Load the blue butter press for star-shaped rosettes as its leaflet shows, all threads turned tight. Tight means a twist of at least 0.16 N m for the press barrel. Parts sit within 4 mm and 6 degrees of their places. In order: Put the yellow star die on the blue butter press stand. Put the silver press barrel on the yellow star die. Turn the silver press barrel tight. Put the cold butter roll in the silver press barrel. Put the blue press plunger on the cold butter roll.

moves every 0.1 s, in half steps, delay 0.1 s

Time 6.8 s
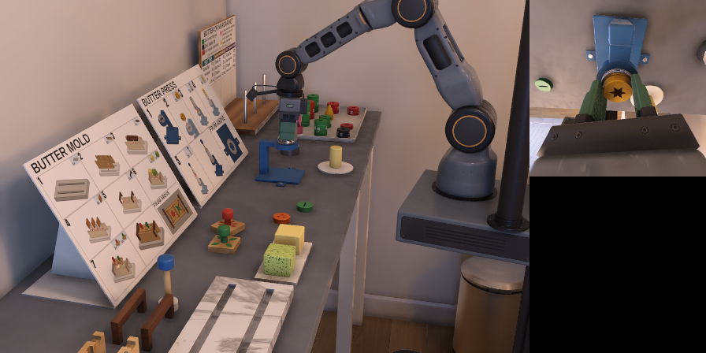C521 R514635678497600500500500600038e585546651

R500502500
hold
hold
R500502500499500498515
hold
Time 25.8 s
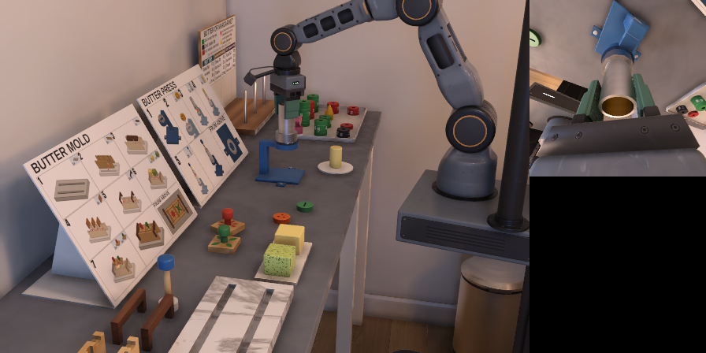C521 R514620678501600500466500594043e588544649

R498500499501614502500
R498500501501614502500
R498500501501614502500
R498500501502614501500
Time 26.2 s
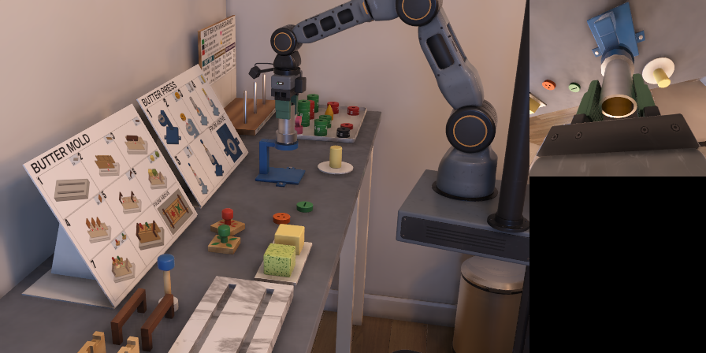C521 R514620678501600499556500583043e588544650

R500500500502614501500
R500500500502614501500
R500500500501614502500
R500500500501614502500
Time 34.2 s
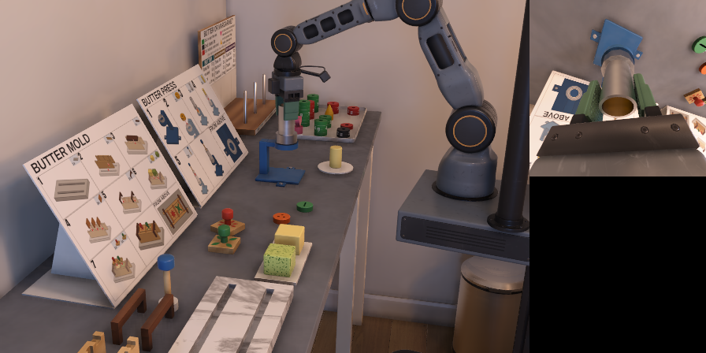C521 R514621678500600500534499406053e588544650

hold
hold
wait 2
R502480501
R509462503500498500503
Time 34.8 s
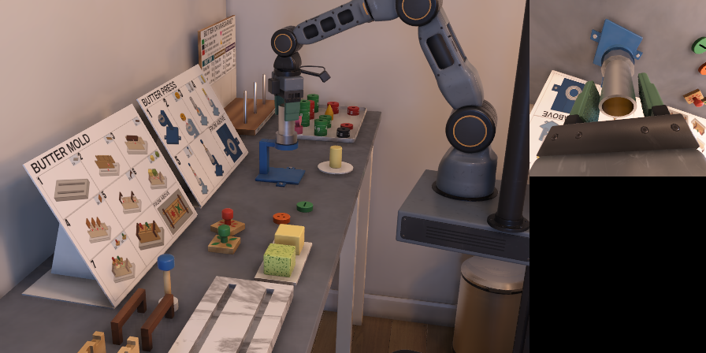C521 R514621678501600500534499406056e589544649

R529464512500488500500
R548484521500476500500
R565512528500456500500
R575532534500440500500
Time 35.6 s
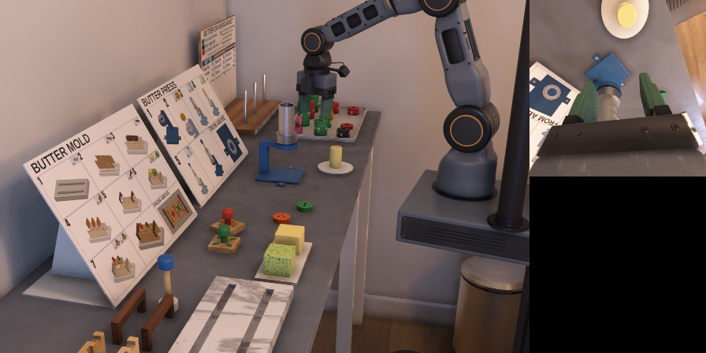C521 R537624688500600500584500446059e603538649

R558564526500428500500
R548570521500436500500
R529564512500454500500
R512548505502472499500
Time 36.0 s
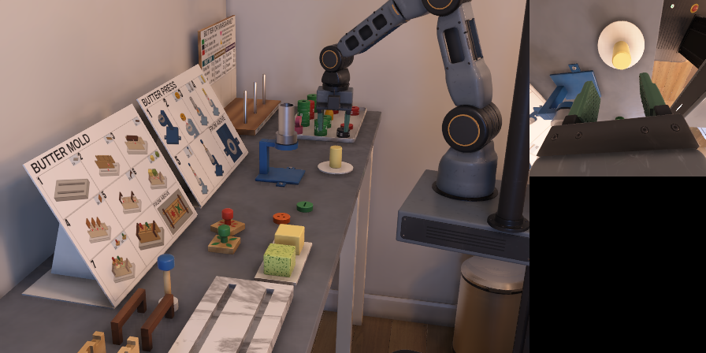C521 R548638692500600500600500492059e603539652

R502526501502486499500
R500508500
hold
R500500500
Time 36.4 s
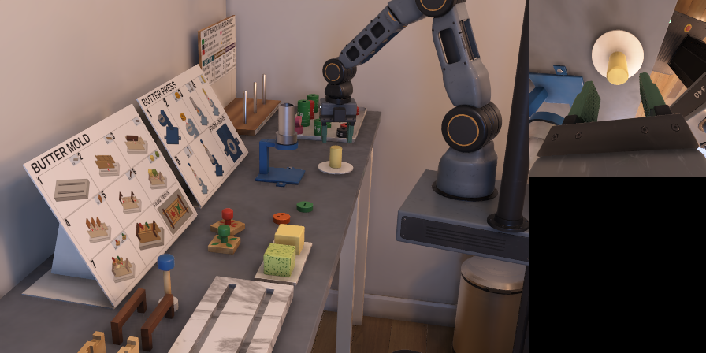C521 R549642693500600500600500502059e601539653

R500502500
R499514504
R499528511
R498532509
R499528504500500500470
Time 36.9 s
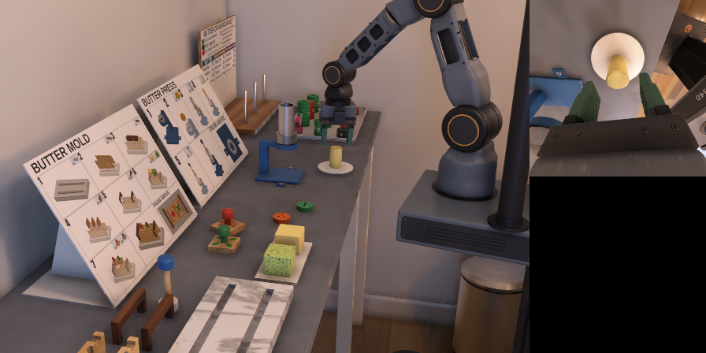C521 R549646694500600500600500501059e599541655

R500520500
R500510500
R500504500
hold
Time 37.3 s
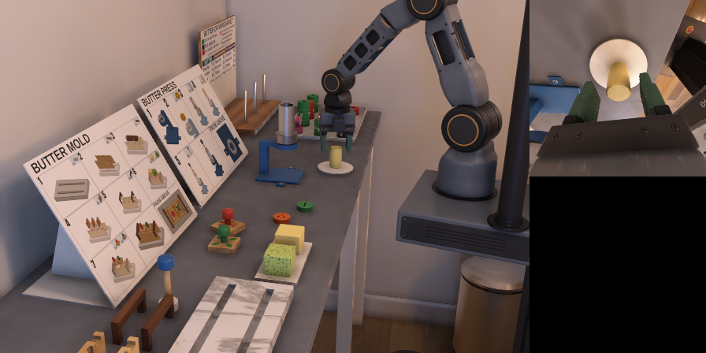C521 R549650694500600500600500501054e597542656

hold
hold
hold
hold
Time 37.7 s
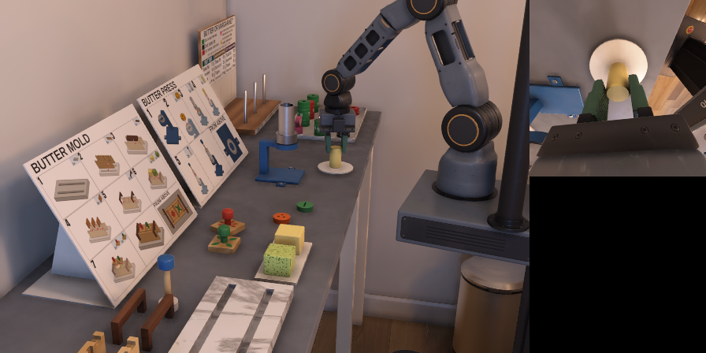C521 R549650694500600500600500501031e597542656

hold
R500476500
R500450500500498500500
R498422499500490500500
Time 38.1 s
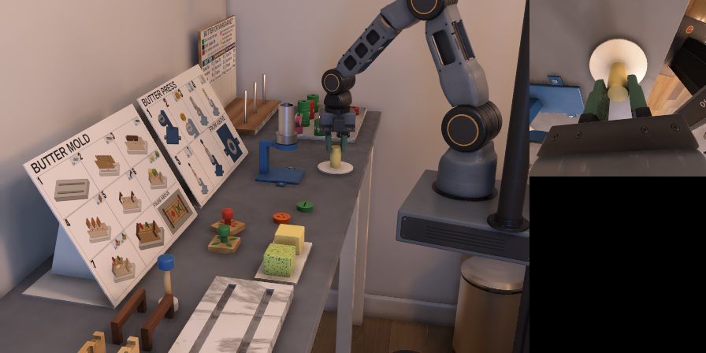C521 R549647694500600500600500502030e600540654

R495406497499478498500
R486392494499464498500
R476388489500454500500
R461392482500450500500
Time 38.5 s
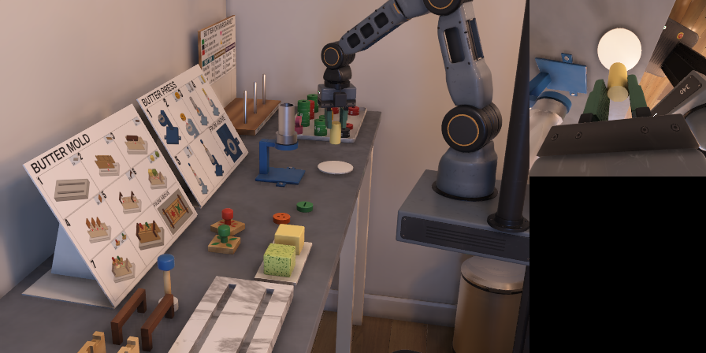C521 R547629694500600500599500517030e606538649

R449402478499446498500
R434414470498444499500
R423424465498444499500
R415430461500446500500
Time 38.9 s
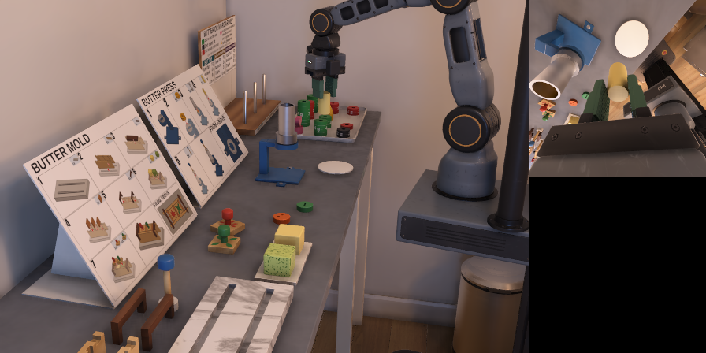C521 R535606688500600500582500557030e605537647

R413438461500450500500
R418454464500460500500
R431472471500470500500
R454498478498480501500
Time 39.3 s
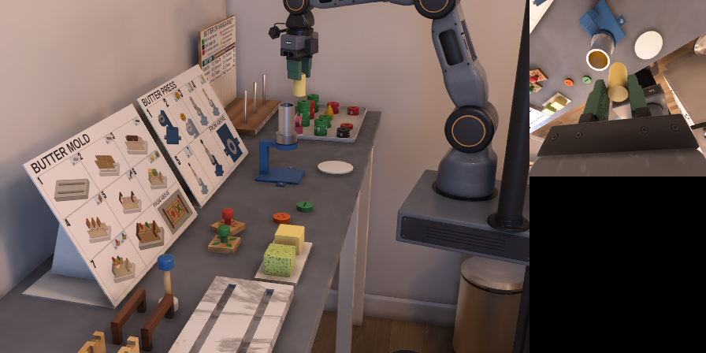C521 R519595681501600500561499579030e597540648

R474518489498488501500
R489518497
hold
R502500499501500502500
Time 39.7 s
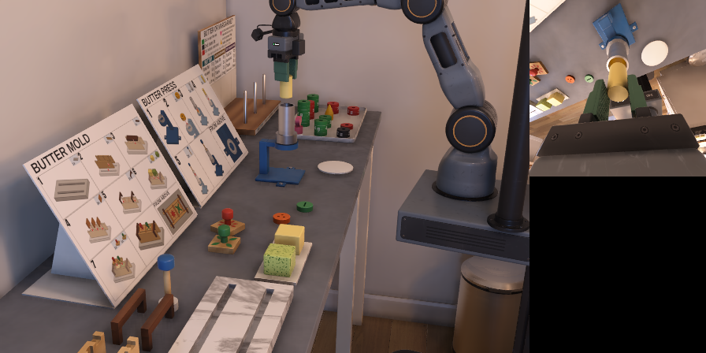C521 R512596679501600500553500585030e591542649

R502500499
hold
R500502500
R502508499
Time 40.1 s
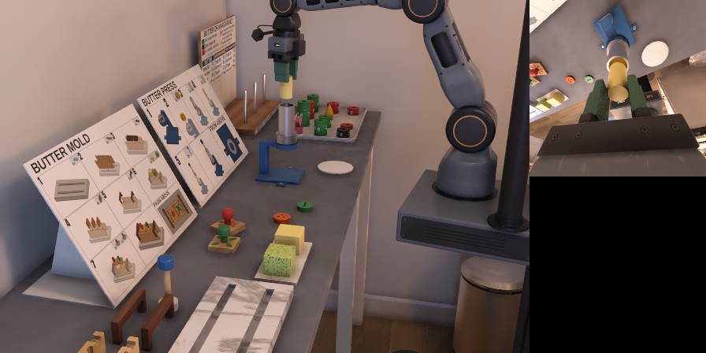C521 R513596678500600500553500585030e591542648

R503518497
R503522497
R501524498
R502528499
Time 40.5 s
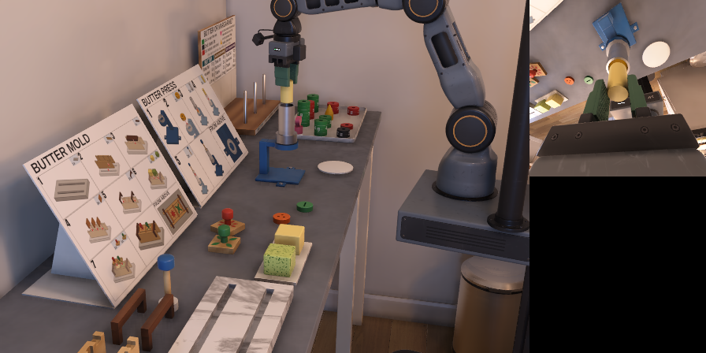C521 R513600678500600500553500585030e592542648

R500532500
R500534500
R500536500
R500534500
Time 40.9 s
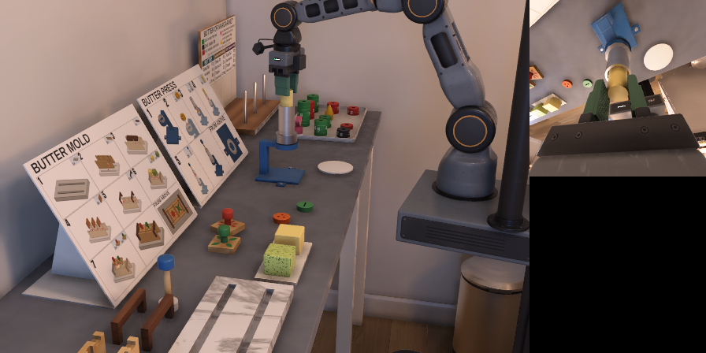C521 R513607678500600500553500585030e591542649

R500530500
R500518500
hold
hold
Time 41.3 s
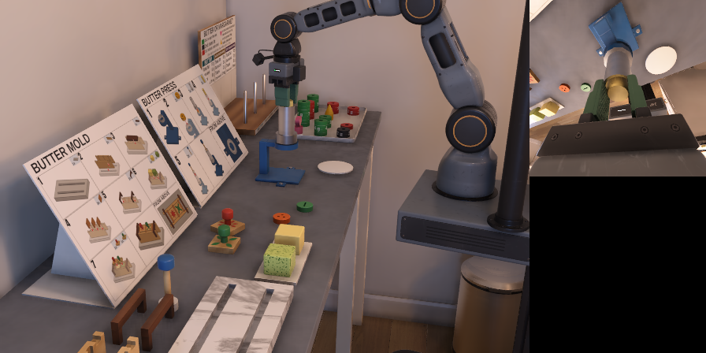C521 R513612678500600500553500585030e590543649

R501498502500500500517
hold
R500500500
hold
hold
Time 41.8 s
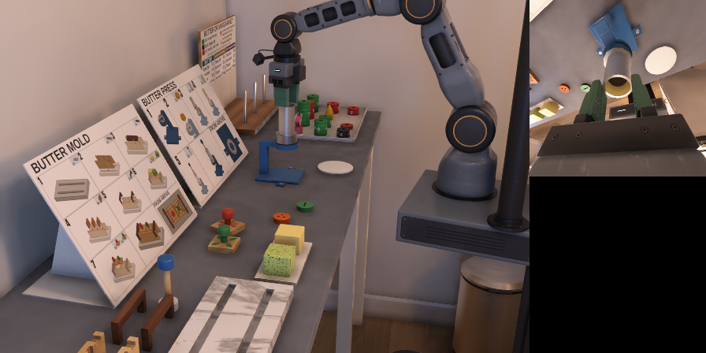C521 R513612678500600500553500585046e590543649

hold
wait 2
R505486515500500500510
R510476534500502500500
R520482565500508500500
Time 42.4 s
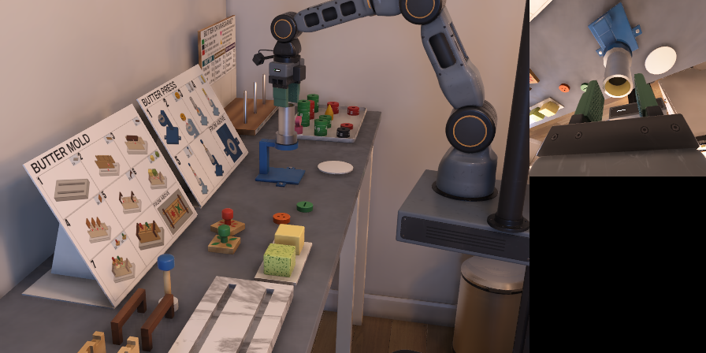C521 R514610680500600500553500585047e591543650

R528498592500512500500
R531508610500518500500
R533512615500522500500
R535514617502524499500
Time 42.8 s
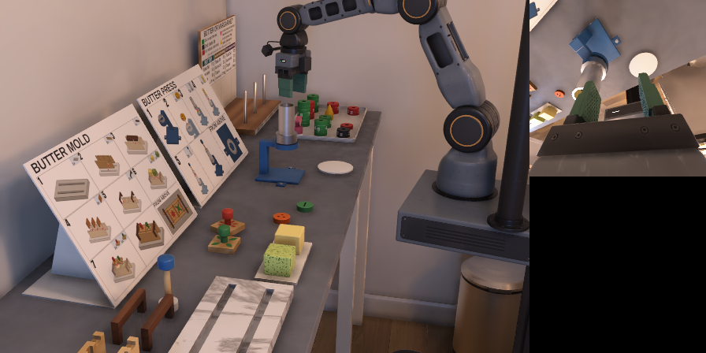C521 R519610696500600500560500580057e591544655

R535514617502524499500
R535512617502526499500
R534512619500526500500
R534514619500526500500
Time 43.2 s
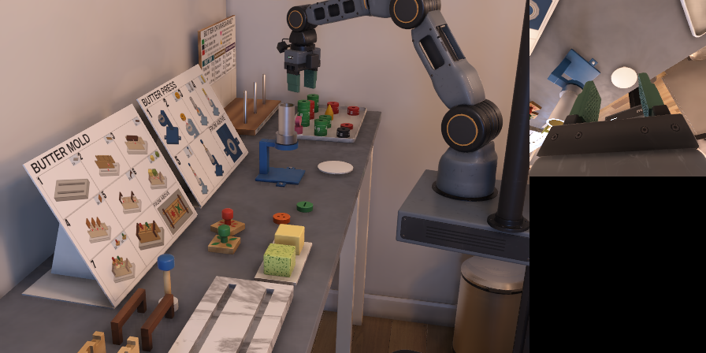C521 R526612721500600500573500568057e589549666

R535514617502524499500
R533514609502520499500
R530512600502516499500
R524510579500512500500
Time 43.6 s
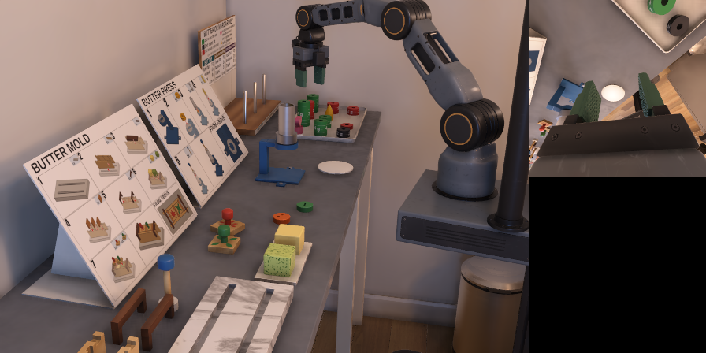C521 R534615745500600500584500554057e587559680

R517506556500508500500
R509504529
hold
hold
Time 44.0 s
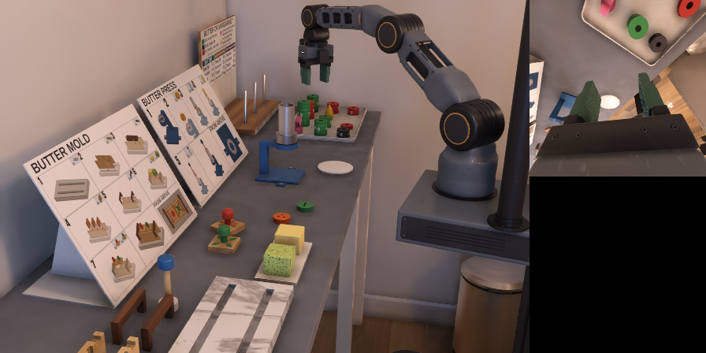C521 R538617758500600499587500549057e586568689

hold
hold
hold
B500500505
B500500515
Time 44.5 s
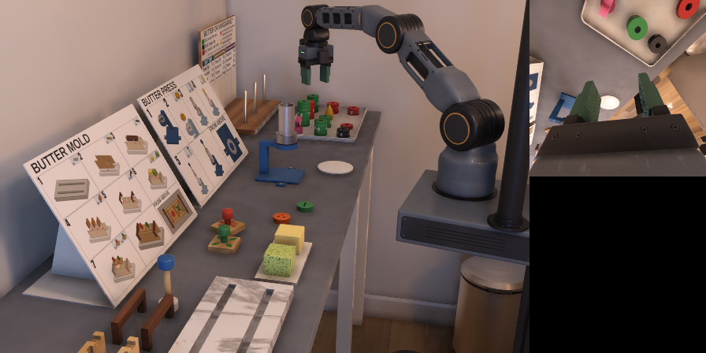C521 R538617758500600500587500549057e586568689

B500500527
R498500499 B500500538
R498500499 B500500548
R498500498 B500500557
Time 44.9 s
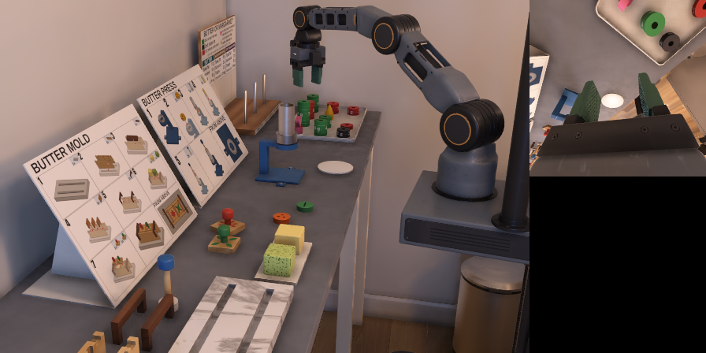C521 R527617749500600500583500556057e580568683

B500500564
R500500498 B500500570
R500500498 B500500575
B500500579
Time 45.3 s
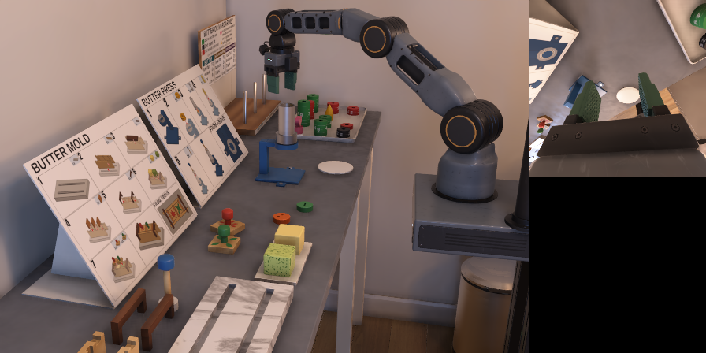C521 R509617729500600500572500569057e573568674

B500500581
B500500582
B500500582
B500500580
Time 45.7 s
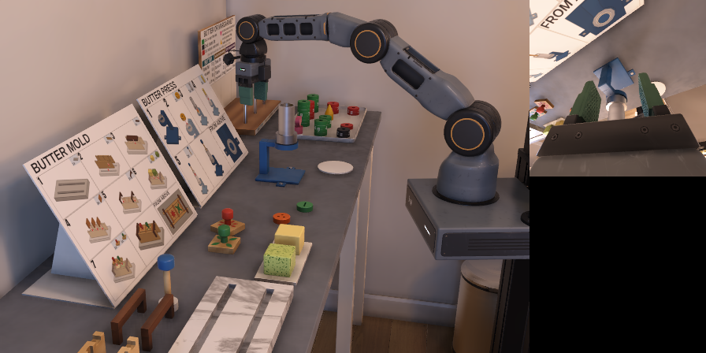C521 R489617697500600500554500584057e564568658

B500500575
B500500569
B500500563
B500500555
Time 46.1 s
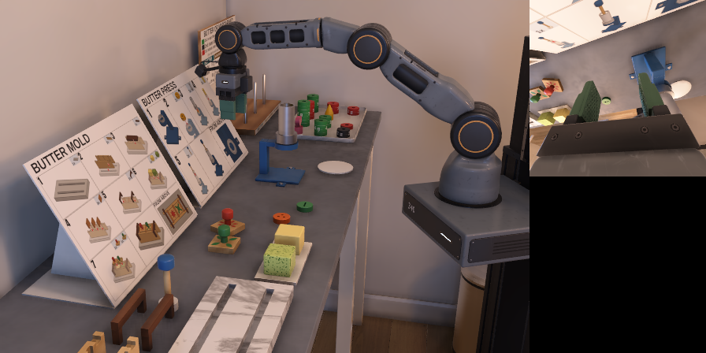C521 R477617659500600500532500595057e559568638

B500500546
B500500536
R499500502 B500500526
R501500503 B500500515
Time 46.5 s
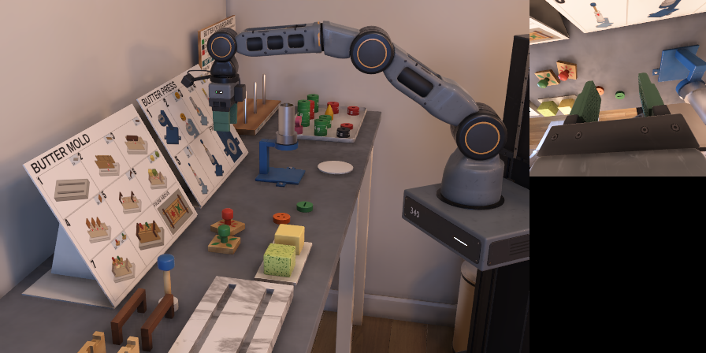C521 R475617638500600500520500598057e559568629

R500500504 B501500507
B507500510
B516500523
R499502494 B526501539
